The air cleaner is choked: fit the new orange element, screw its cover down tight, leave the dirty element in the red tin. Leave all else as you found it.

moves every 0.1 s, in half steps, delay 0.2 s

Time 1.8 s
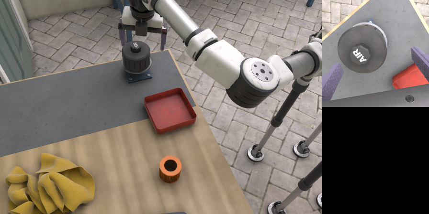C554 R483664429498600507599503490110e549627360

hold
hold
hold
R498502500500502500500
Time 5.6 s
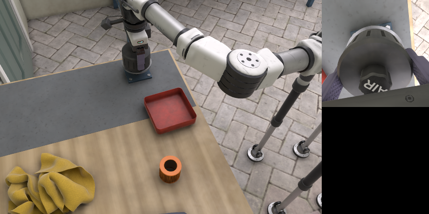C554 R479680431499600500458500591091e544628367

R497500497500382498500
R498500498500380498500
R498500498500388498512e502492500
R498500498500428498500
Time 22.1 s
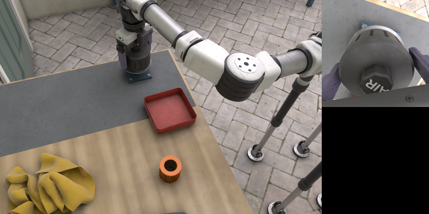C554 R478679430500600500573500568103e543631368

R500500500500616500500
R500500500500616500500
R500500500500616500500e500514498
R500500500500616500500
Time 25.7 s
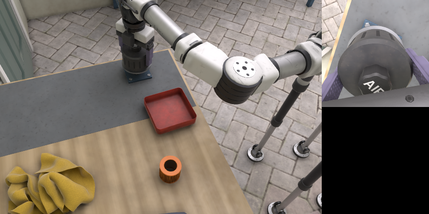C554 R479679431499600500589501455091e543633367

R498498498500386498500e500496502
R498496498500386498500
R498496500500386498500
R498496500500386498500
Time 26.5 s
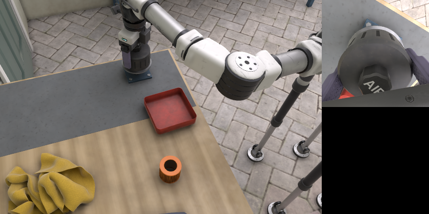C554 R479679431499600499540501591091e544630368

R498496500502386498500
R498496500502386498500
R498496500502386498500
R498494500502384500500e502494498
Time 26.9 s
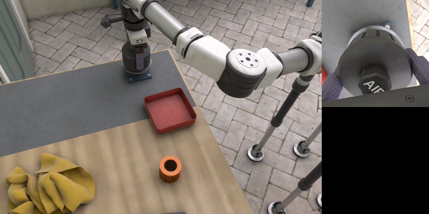C554 R479679431500600499462501593091e544628368

R498494500502384500500
R498494500502386500500
R498494500502394500500
R498494498502430500500
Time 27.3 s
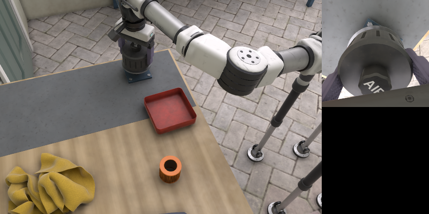C554 R479679431500600499407500536091e544626368

hold
hold
hold
R498478500
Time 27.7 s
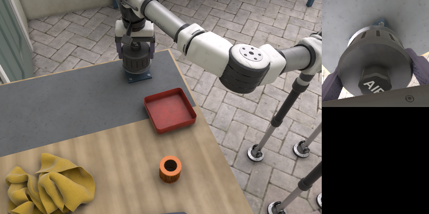C554 R479678430500600500400500496091e544624368

R498454498500504500500
R497432493500516500500
R493426486500528500500
R483436474500536500500
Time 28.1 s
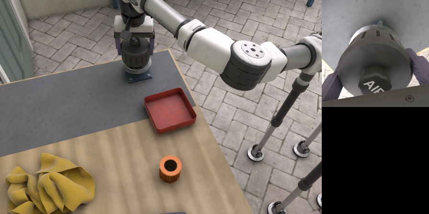C554 R478672430500600500400500498091e545622368

R474456458500538500500
R464480439500538500500
R456500427500538500500
R455518425500538500500
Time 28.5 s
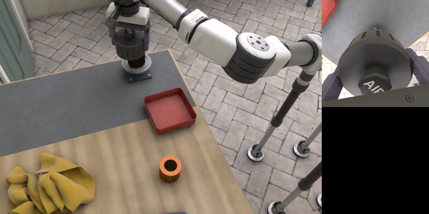C554 R474660423500600500403500524091e546617370

R456532427500538502500
R462548439500538502500
R470560450500538502500
R479574467500538502500
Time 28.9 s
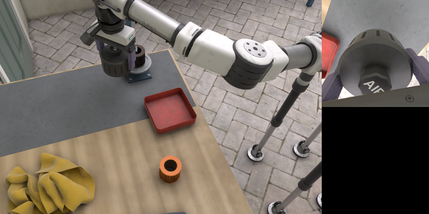C554 R465665408500600500413500549091e545621368

R487584477500536502500
R494586489500534500500
R497580497500530500500
R500562500500520500500
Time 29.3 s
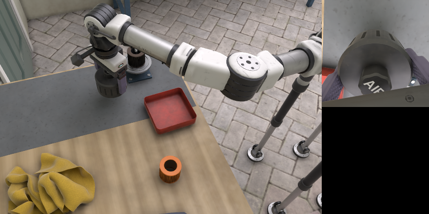C554 R461681402500600500429500571091e544629366

R500542500500510500515
R500520500
hold
hold
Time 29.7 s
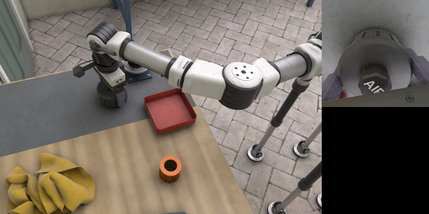C554 R461692401500600500439500579091e544636365

R500500500
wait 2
R500478500500502502500
R500454500499504504500
R500438502501512513500
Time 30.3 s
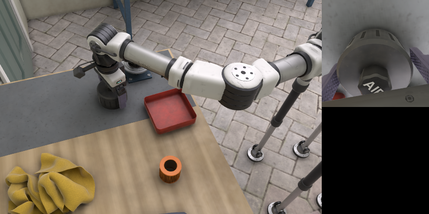C554 R461693401500600500439500579106e544636365

R501438506502522521478
R503442513501528525500
R510448521498528526500
R516456530498528526500e530486464
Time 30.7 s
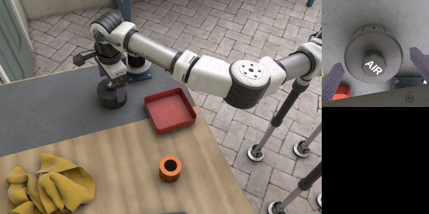C554 R461682402492600501446495584106e547631362

R523462536498528526500e530492464
R528468543496526528500
R533472546494526527500
R535476548494526527500
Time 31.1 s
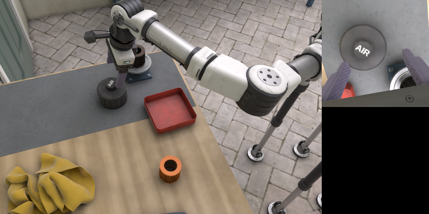C554 R464673408474596503466488593084e553627354

R534476550492526527500
R536476551492524527500
R536476551490524527500
R533480548488524528500
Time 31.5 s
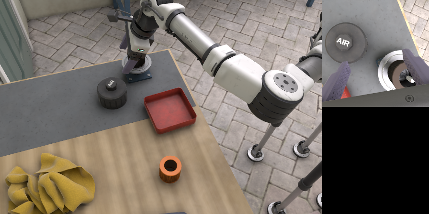C554 R471667418456589506487488598084e559624349

R530486543488522528500
R522500531489518524500
R512510519492516519500
R503512507
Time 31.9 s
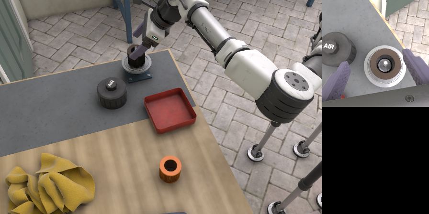C554 R478663428440579507506495600084e562621347

hold
R500500500500500500500
hold
R500504500
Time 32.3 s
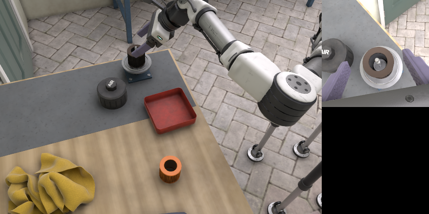C554 R479664430434574509513499599084e563622346

R494520501
R489538502
R485552503
R485556503500500500485
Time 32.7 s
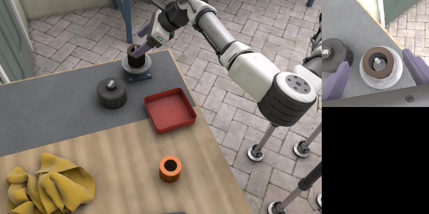C554 R479666430434574509513500599084e563623346

R487550501
R492538500
R496520501
hold
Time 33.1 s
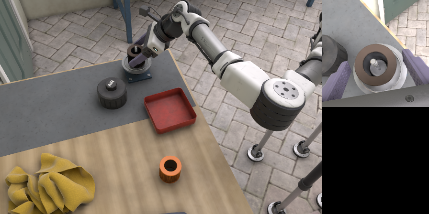C554 R476677431434575509513500599076e560629347

hold
R500498500500500500460
R500500500500500500460
R500500500500500500460
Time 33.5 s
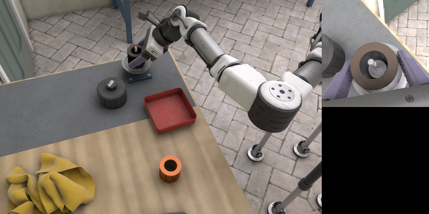C554 R476679431434575509513500599069e559630347

R500500500500500500490
R500500500500500500490
R500500500500500500490
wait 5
R500476500
R500448498500498500500
R501418496500494500500
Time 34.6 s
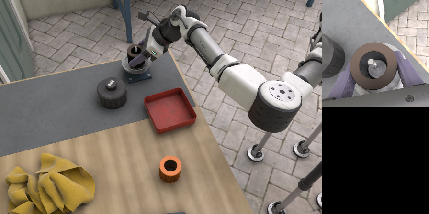C554 R476679431434575509513500599057e559630347

R504404491500488500500
R515412477500484500500
R525438458498484500500
R538480439498484500500
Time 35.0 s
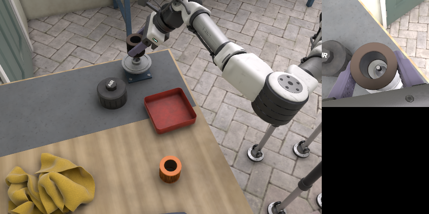C554 R476664430434574506509499600057e561623348

R548518422500484500500
R554546413500484500500
R556558412500484500500
R556562412500486500500e581524448
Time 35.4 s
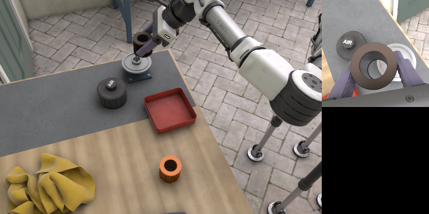C554 R483658418433574498497500600057e569619341

R556560412500486500500e584526453
R553558417500486500500
R547552426500488500500
R537542443498492498500
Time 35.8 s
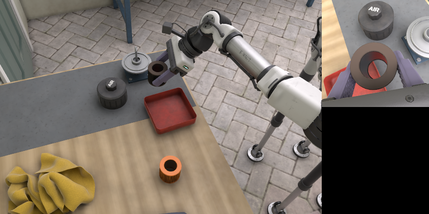C554 R496672398433574491485500599057e590626328

R525528460498494498500
R512514480500496500500
hold
hold
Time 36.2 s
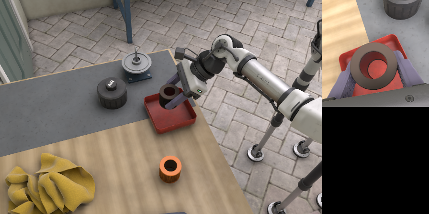C554 R503679387435574487480500598057e598630325

hold
R500514500
R500530500
R500542502
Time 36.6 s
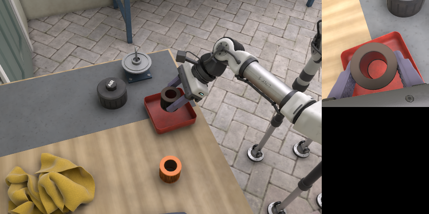C554 R503680387434574486479500598057e599630324

R500544502
R500538500
R500526498500500500513
R500514500
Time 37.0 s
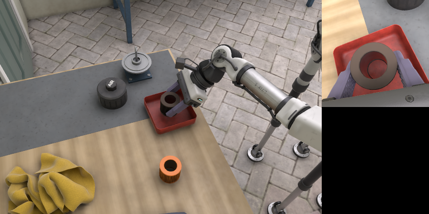C554 R503688387434574486480500598057e598635324

R500504500
hold
hold
hold
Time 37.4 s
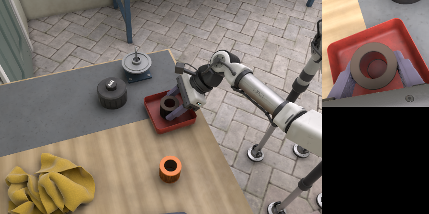C554 R503691387434574487480500598064e598637324

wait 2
R500480500e502482500
R500460500e501468504
R500454498500498502500
R501458496500496502512
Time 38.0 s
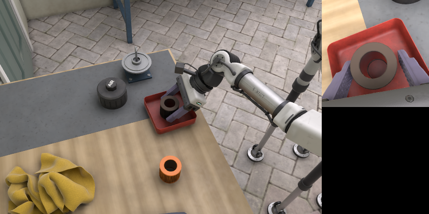C554 R503690387435574487480500598070e598636324

R501458486500490502500
R502458470500486500500
R503468439500482500500
R505482413500482500500
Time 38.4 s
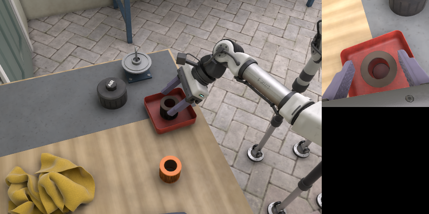C554 R504681385434574484476500597070e599631324

R506496397500480500500e562500489
R507504391498480500500e561500491
R507508391498480500500e555504493
R507508391500480502500e552508495
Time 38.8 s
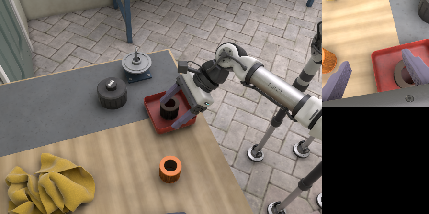C554 R504676369437574476464500593082e609629323

R507508399500482502500
R507506411500484500500
R504504433500488500500
R503504456500492500500
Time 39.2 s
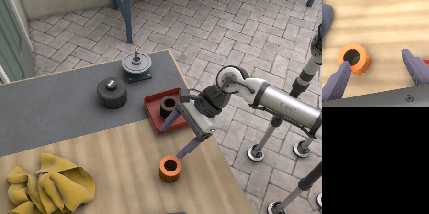C554 R506678347441573467451500587082e620630322

R503502478
hold
hold
hold
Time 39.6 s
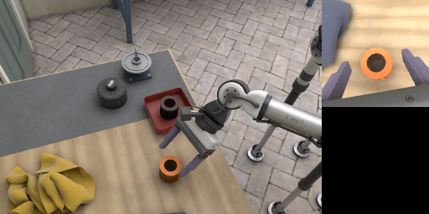C554 R507679337443573463446500584082e623632322

R496516499
R491536494
R490550492
R490552492500498500487
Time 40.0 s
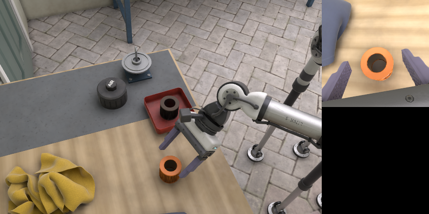C554 R506681336443573463446500584082e623632321

R491546494
R493534496
R497518497
hold
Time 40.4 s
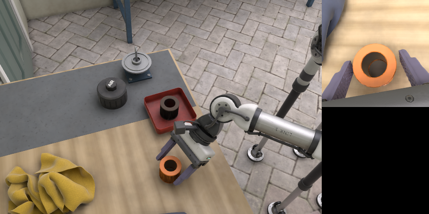C554 R504691335443573463445500584069e621638321

hold
R500500500500502500460
R500500500500502500460
R500500500500500500460
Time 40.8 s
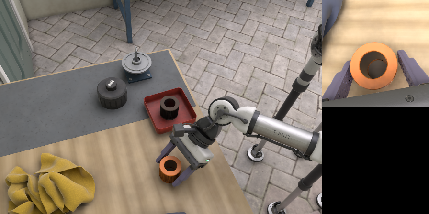C554 R504692335443573463445500584062e620640321

R500500500500500500490
R500500500500500500490
R500500500500500500490
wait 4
R500480500
R499462504500502500500e504472501
R494458519500508500500e495468503
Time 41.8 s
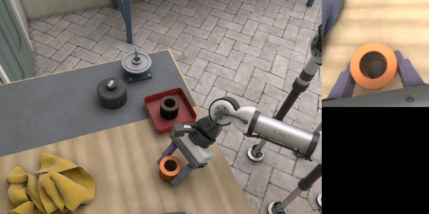C554 R504692335443573463446500584057e620640321

R487464540500512500500e485474503
R479468569500516500500
R472468592500518500500
R467468605498520500500
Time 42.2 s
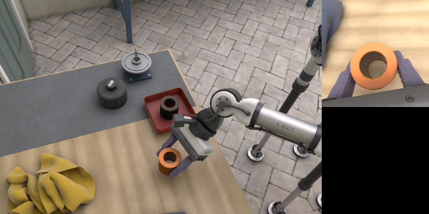C554 R503685339441573466450500586057e619635321

R466466609500522500500
R468466612500524500500e433476514
R468466612502522500500e431476518
R466466611502522500500e428480521
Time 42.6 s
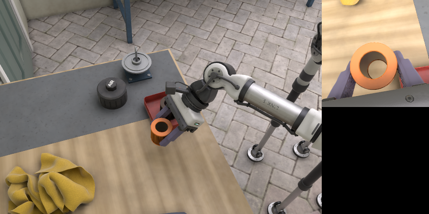C554 R496678359437573474462501593057e608631323

R466468611502522500500e427482525
R468468612500524500500
R468466612500524502500
R468466612500522500500
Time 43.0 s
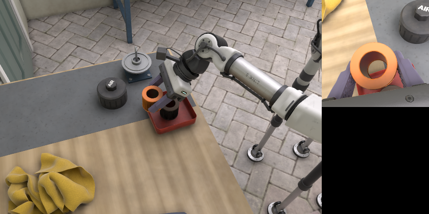C554 R489671382434573485477500597057e593626327

R468466610502522500500
R468466612502522500500
R468466608500522500500
R472470600500520500500
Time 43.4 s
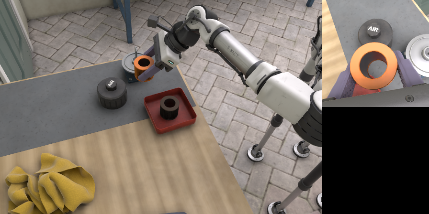C554 R483664406432573496494500600057e577623335

R477480585500518500500
R483498558500516502500
R491512533500512502500
R495514513
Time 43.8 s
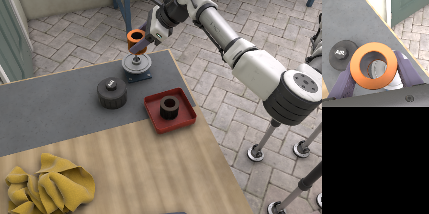C554 R477658426432574505508500600057e564620346

R499506504
hold
hold
hold
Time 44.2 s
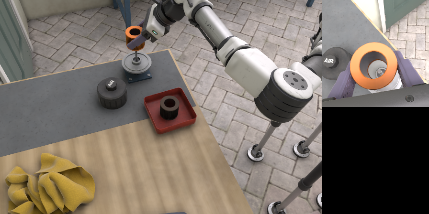C554 R476660431432573509513500599057e561621347

R500522500
R500548502
R500566502
R500568502e495528497
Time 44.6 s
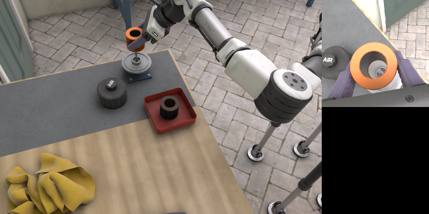C554 R476663431432573509513500599057e561622347

R502554500
R502538500
R500528500
R500524500
